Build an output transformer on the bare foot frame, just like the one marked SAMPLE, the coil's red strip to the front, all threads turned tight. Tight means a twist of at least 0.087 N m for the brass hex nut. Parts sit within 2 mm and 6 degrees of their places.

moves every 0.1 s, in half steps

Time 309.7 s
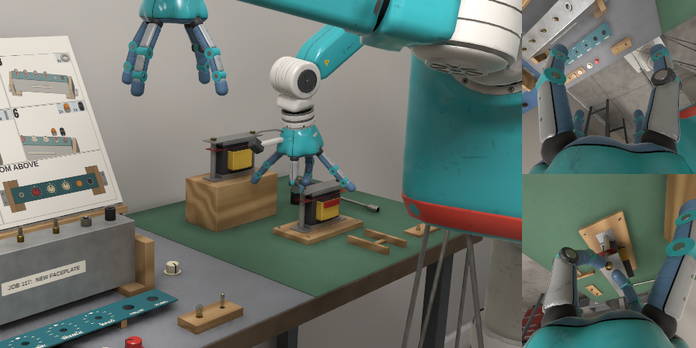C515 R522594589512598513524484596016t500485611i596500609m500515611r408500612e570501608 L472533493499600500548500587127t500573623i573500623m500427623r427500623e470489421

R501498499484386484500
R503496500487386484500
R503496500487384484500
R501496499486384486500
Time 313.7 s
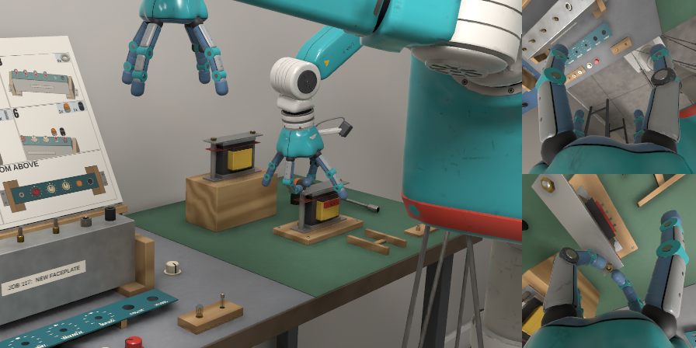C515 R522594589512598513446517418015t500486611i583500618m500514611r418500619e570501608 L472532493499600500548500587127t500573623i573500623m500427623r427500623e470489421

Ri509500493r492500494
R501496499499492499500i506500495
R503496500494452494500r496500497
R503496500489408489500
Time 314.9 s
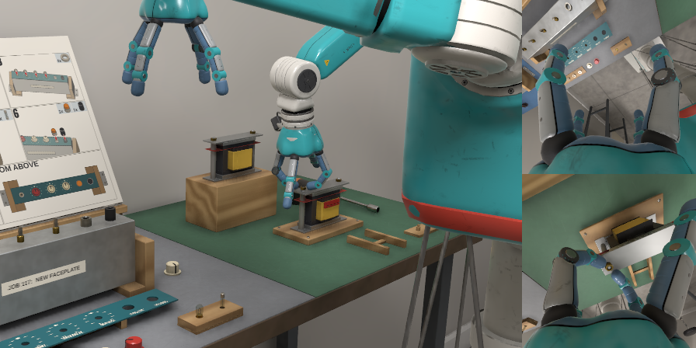C515 R522594589512599513594493465015t500485611i596500608m500514611r405500609e570502608 L472532493499600500549500587127t500573623i573500623m500427623r427500623e470489421

R501498499487384484500
R501498499486384486500
R501496499484384484500
R503496500484386484500
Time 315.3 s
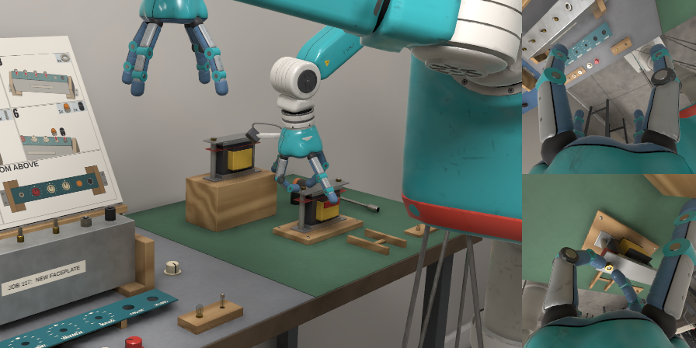C515 R522594589512598513578483560015t500485611i596500608m500514611r404500609e570502608 L472532493499600500548500587127t500573623i573500623m500427623r427500623e470489421

R501498499486386486500
R501498499486384486500e499496499
R501496499487384484500
R501496499487384484500
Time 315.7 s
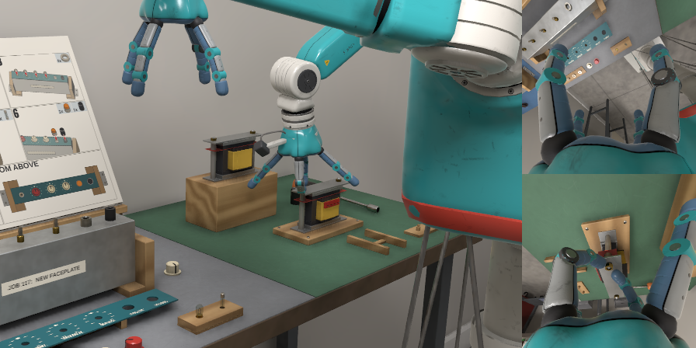C515 R522594589512598513513486598015t500485611i596500608m500514611r404500609e570502608 L472533493499600500549500587127t500573623i573500623m500427623r427500623e470489421

R501498499486384486500
R501498501484386484500
R501496501486386483500
R501496499487384484500t500504500m500496500
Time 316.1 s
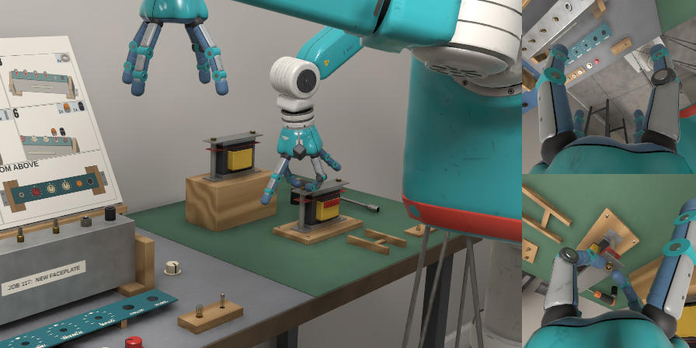C515 R522594590512598513425501566015t500485611i596500608m500514611r404500609e571503609 L472532493499600500549500587127t500573623i573500623m500427623r427500623e470489421

R501498499486384486500t500505500m500495500e499494499
R501498499486394486500t500505500m500495500
R501496499492434491500t500505500m500495500
R501498499499484499500t500500499m500495500
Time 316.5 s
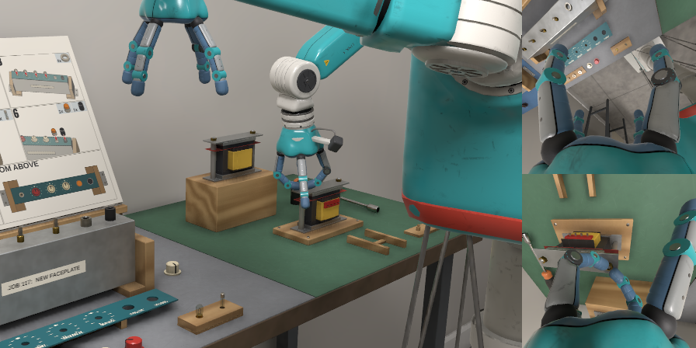C515 R522594589512598513401512499006t500490612i596500608m500510612r404500609e570502609 L472532493499600500548500587127t500573623i573500623m500427623r427500623e470489421

R503498500506544506500t500502498i499500501m500497497
R503500500511592511500t500503497i497500502m500495495r502500501
R503500500514612514500i496500503m500494495r503500502
R503498500516616516500t500505498i495500504m500492495r504500503
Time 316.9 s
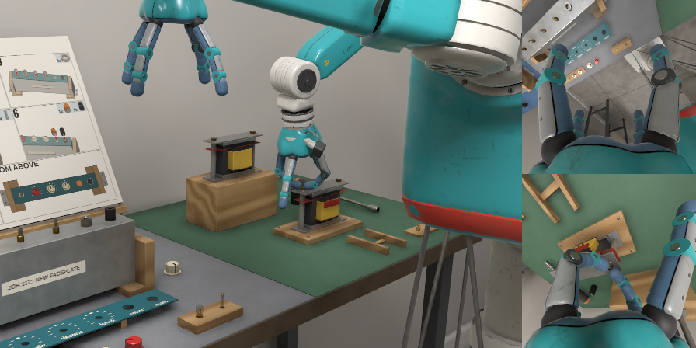C515 R522594589512598513415504552006t500490610i594500611m500510611r406500611e570502609 L472532493499600500548500587127t500573623i573500623m500427623r427500623e470489421

R503498500514616517500t500505498i495500504m500491494r505500504e500498500
R501498501514616517500i495500504m500490493r505500504
R501500501514616514500t500506497i495500504m500489492r505500504
R503500500514614514500t500506496i494500504m500488491r506500504e499496499
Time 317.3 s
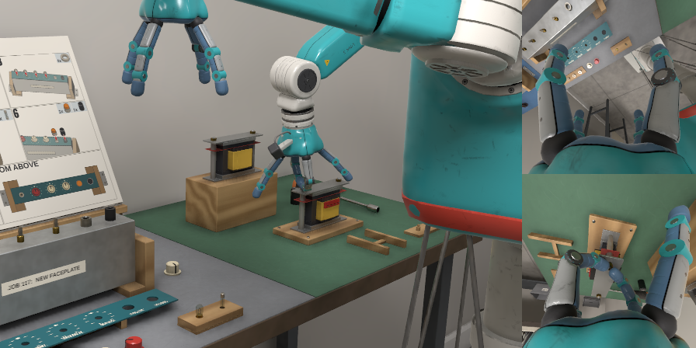C515 R522594589512598513487489598005t500491611i588500615m500510612r411500615e570502609 L472532493499600500548500587127t500573623i573500623m500427623r427500623e470489421

R503500500516614516500
R503500500516616516500t500507495i496500503m500486489r506500503
R503500500513616516500i495500503r506500503
R503500500513616516500i496500502m500485488r506500503e500502500
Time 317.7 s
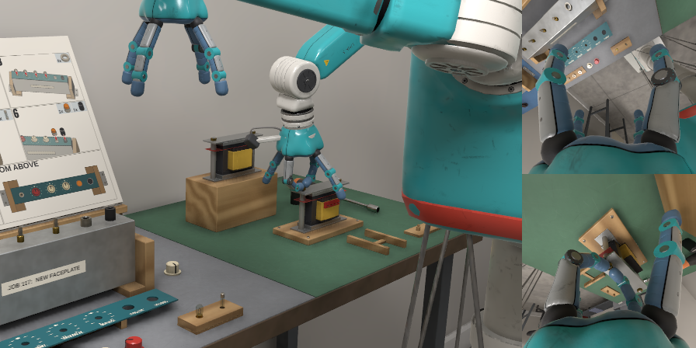C515 R522594589512598513568483572005t500491610i583500618m500510612r418500618e570502609 L472533493499600500548500587127t500573623i573500623m500427623r427500623e470489421

R503500500516616516500i499500500r505500503
R503500500516614516500i498500501r504500502
R503500500513614516500i497500502r503500502e500498500
R503500500513616516500
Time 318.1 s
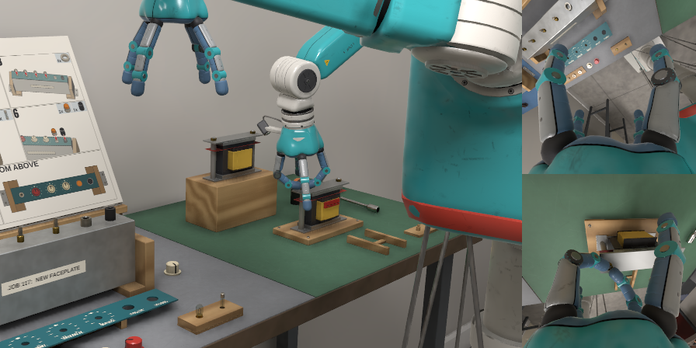C515 R522594589512599512599489492005t500491611i580500620m500509612r423500621e570502608 L472532493499600500549500587127t500573623i573500623m500427623r427500623e470489421

R503500500516616516500
R501500499516616516500t500508495i500500499
R501500499514616514500e499498499
R501500501513614516500i500500499m500486489
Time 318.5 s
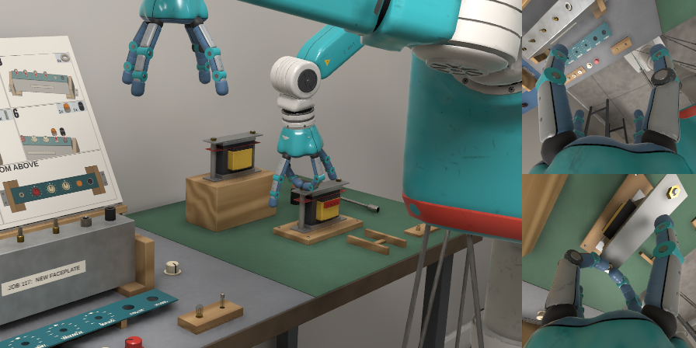C515 R522594589512598513557504418005t500491611i578500621m500509611r424500622e570501608 L472532493499600500548500587127t500573623i573500623m500427623r427500623e470489421

R501500501514614514500i498500501
R501500501516616516500t500506496i498500501m500489492
R501502501516616516500t500502499i499500500m500496498e497494497
R501500501513608516500t500499499i501500499m500501500
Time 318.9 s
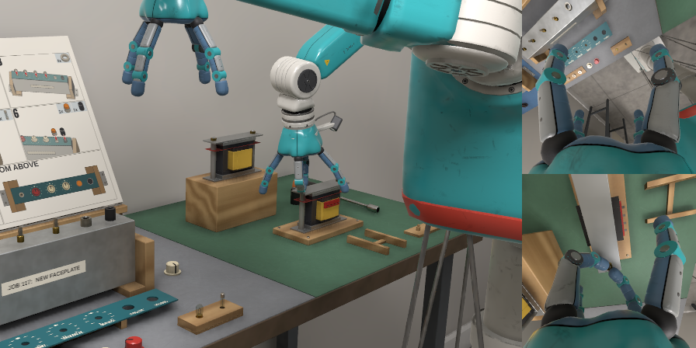C515 R522594589512598513484515402005t500491612i576500621m500509611r424500622e570501608 L472532493499600500549500587127t500573623i573500623m500427623r427500623e470489421

R501500501508566509500t500498500m500502501
R501500501503524503500t500496500m500504500
Rt500495500i501500500m500505500
hold
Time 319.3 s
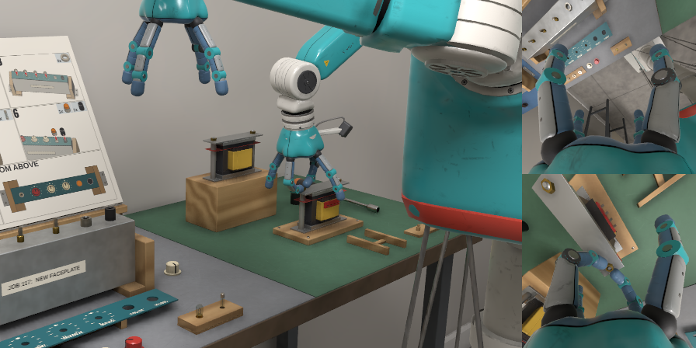C515 R522594590512598513445517418012t500487611i578500620m500512611r424500622e570501608 L472532493499600500549500587127t500573623i573500623m500427623r427500623e470489421

Ri504500498r495500498
Ri511500494r488500493
Ri514500492r489500493
Ri512500492r491500494
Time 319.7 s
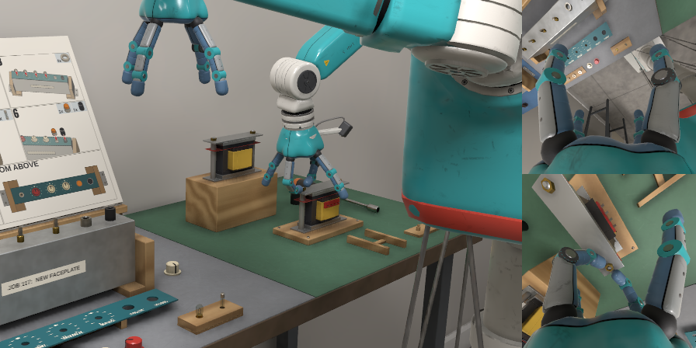C515 R522594589512598513445517418016t500485611i587500616m500515611r415500617e570501608 L472532493499600500548500587127t500573623i573500623m500427623r427500623e470489421

R501498499499492499500i508500494r490500493
R501498499493450493500i505500496r491500493
R501498499489408489500i503500497
R501496499486390486500
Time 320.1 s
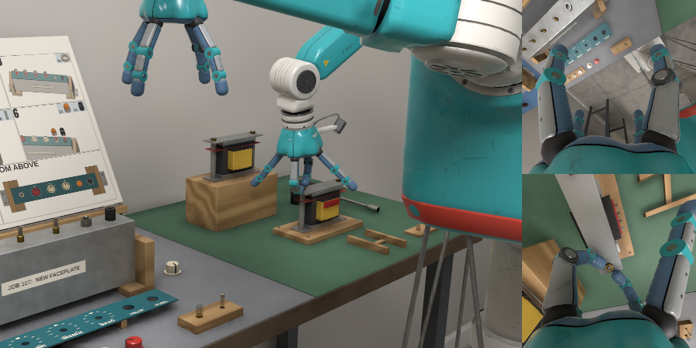C515 R522594589512598512479515403016t500485611i595500609m500515611r406500610e570501608 L472532493499600500548500587127t500573623i573500623m500427623r427500623e470489421

R501496499486386486500i501500499r497500497
R501498499486384486500i502500498r497500497
R501498499486384486500i502500498e500500500
R501498499486384486500i503500497r498500498
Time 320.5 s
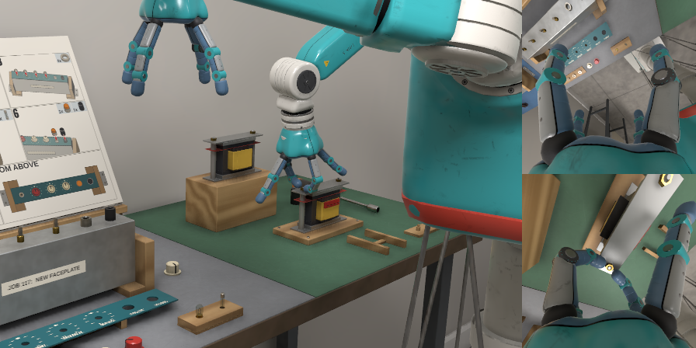C515 R522594589512599512562502421017t500485611i593500611m500515611r406500610e570502608 L472532493499600500548500587127t500573623i573500623m500427623r427500623e470489421

R501496499486384486500
R503498500487386484500
R503498500486386486500
R501496499486384486500r498500498e499494499
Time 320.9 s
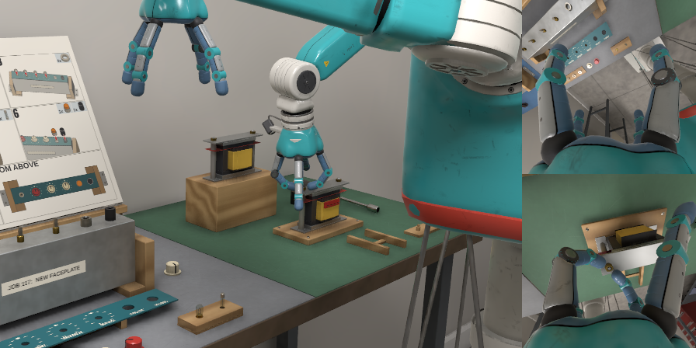C515 R522594589512598512599488497017t500485611i593500611m500515611r407500611e570503609 L472533493499600500548500587127t500573623i573500623m500427623r427500623e470489421

R501496499486384486500
R501496499486386486500
R501498499486386486500r498500498
R501498499486384486500
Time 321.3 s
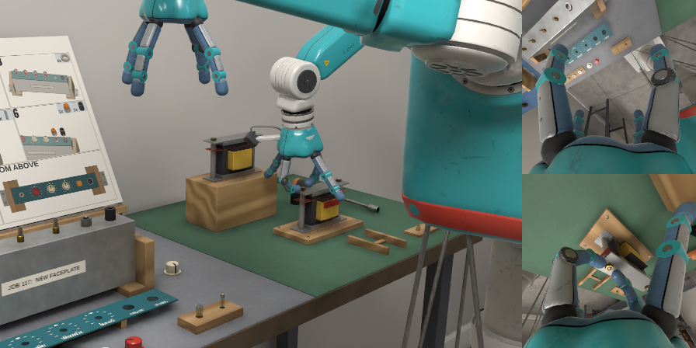C515 R522594589512599512564483575017t500485611i593500611m500515611r408500612e570502609 L472532493499600500548500587127t500573623i573500623m500427623r427500623e470489421

R503498500487384484500r498500498
R503496500487384484500r498500498
R501496499486386486500r498500498
R501498499486386486500r498500498e499496499
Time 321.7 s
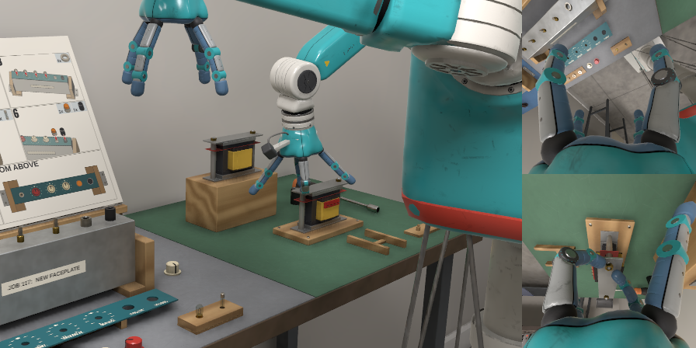C515 R522594589512599513481490598017t500485611i593500611m500515611r409500613e571503609 L472532493499600500549500587127t500573623i573500623m500427623r427500623e470489421

R500498500486384486500
R500496500487384484500
R503496500487386484500t500504500i503500497m500496500r494500495
R503498500484386484500t500505500m500495500
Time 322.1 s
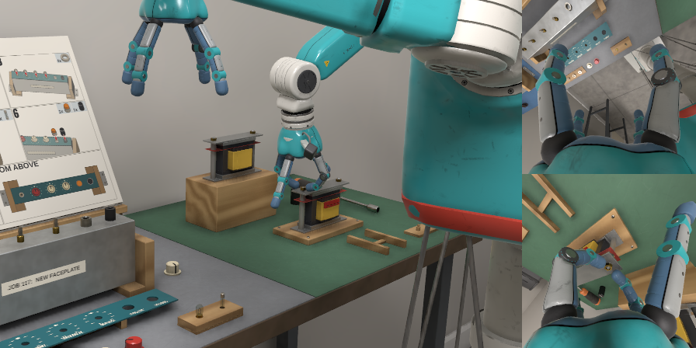C515 R521594589512598513418502557016t500485611i593500611m500515611r410500614e570502609 L472532493499600500549500587127t500573623i573500623m500427623r427500623e470489421

R501498499486392486500t500505500m500495500r494500495
R501498499492432491500t500505500m500495500
R501496499499484499500t500499500m500495500
R501496499506546506500t500501499m500498499e499494499
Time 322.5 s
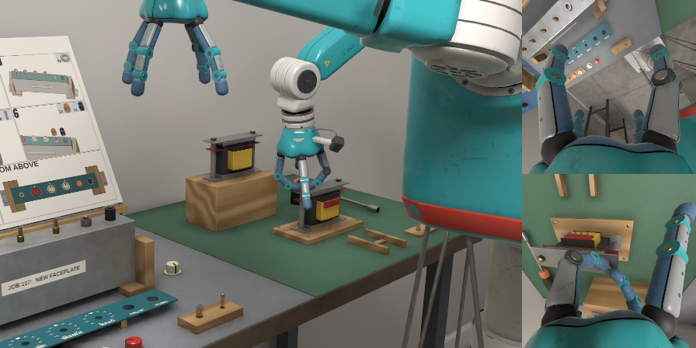C515 R522594589512599512401512499006t500490612i593500612m500510612r404500609e571503609 L472532493499600500548500587127t500573623i573500623m500427623r427500623e470489421

R501498499511592511500t500504497i502500498m500495495r501500501
R503500500514612514500i501500499r503500502
R503500500514616514500i500500499m500494496r504500503
R501500501514616514500i499500500m500492495e499496499
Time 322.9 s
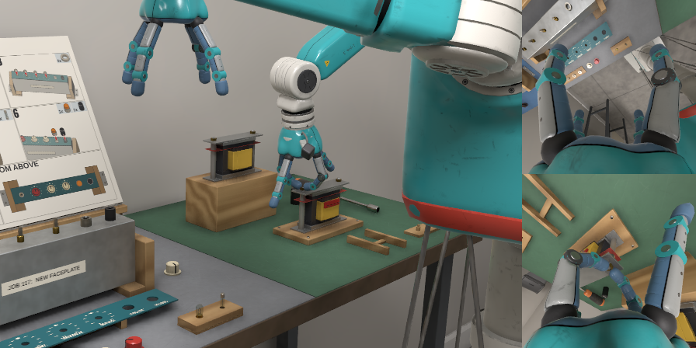C515 R522594589512599512429500570006t500491610i591500613m500510612r407500611e571503609 L472532493499600500548500587127t500573623i573500623m500427623r427500623e470489421

R501500501516614516500t500504498m500491494r505500504
R501500501516614516500t500505498i501500500m500490493r505500504
R503500500514616514500i501500499r505500504
R503500500514616514500t500506497m500488491r506500504
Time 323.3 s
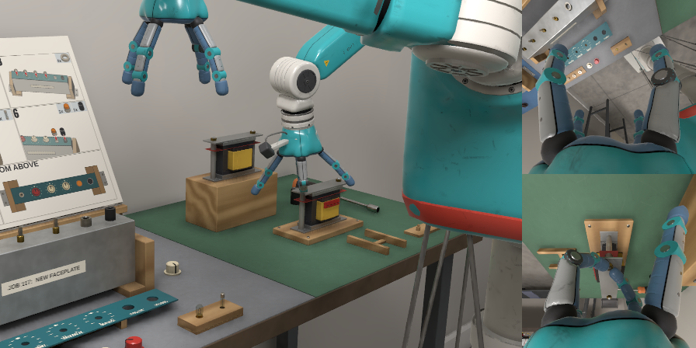C515 R521594589512598512509487599006t500491610i589500615m500510612r412500615e570502608 L472532493499600500548500587127t500573623i573500623m500427623r427500623e470489421

R503500500516614516500i498500501m500487490e499496499
R503500500516614516500i495500503m500486489r504500502
R503500500513616516500t500507496i494500504r504500502
R503500500513616516500i494500503m500485488r505500503
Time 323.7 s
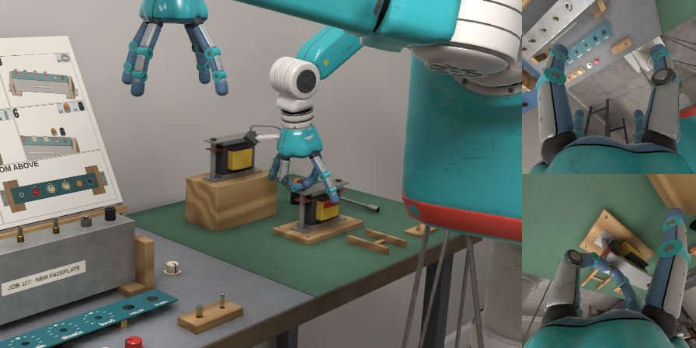C515 R521594589512598513575483563006t500491610i586500616m500510612r417500618e570502608 L472533493499600500549500587127t500573623i573500623m500427623r427500623e470489421

R503500500514616514500i494500503r506500503e499496499
R504500499514616514500i495500503
R503500497514614514500i495500503r504500502
R501502499514614514500
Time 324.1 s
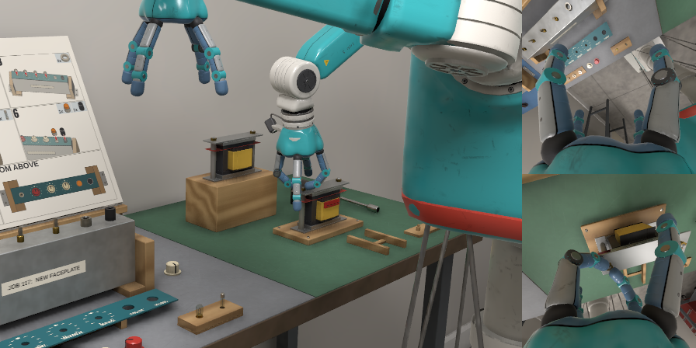C515 R522594589512598512595492470006t500491611i579500620m500510612r423500621e570502608 L472532493499600500548500587127t500573623i573500623m500427623r427500623e470489421

R501502499516616516500
R501500499516616516500e499498499
R501502499514614514500
R500502500514614514500
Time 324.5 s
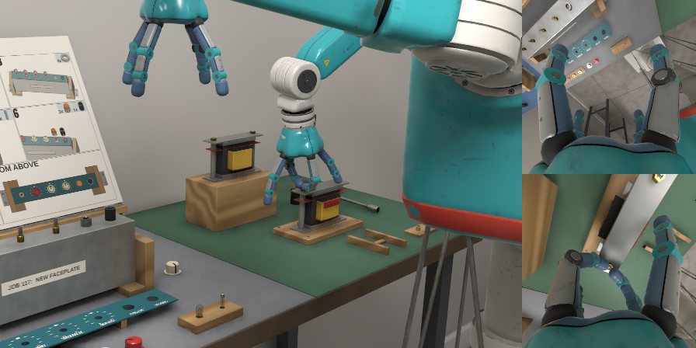C515 R522594589512598513538507408006t500490612i577500622m500509611r424500622e570502608 L472533493499600500549500587127t500573623i573500623m500427623r427500623e470489421

R500502500514616517500t500506495m500489492
R500502500514616517500t500502499m500496498e499496499
R501500501513608513500t500499500m500501500
R501500501507566507500t500498500m500503500
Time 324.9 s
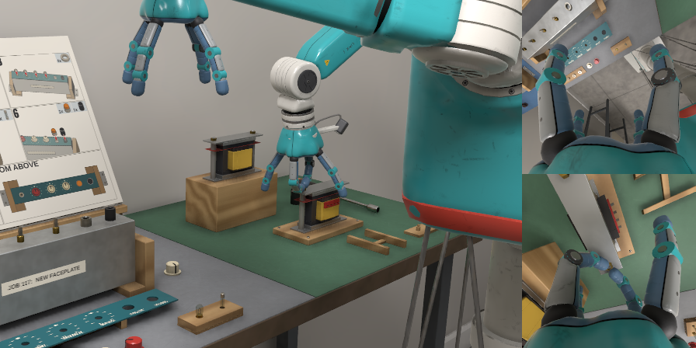C515 R522594589512598512454517413006t500490612i576500622m500509611r424500622e570501608 L472532493499600500549500587127t500573623i573500623m500427623r427500623e470489421

R503500500503522503500t500496500m500504500
R501498499501504501500t500495500m500505500
R501498499i504500498m500503501r496500498
Ri511500494r488500493
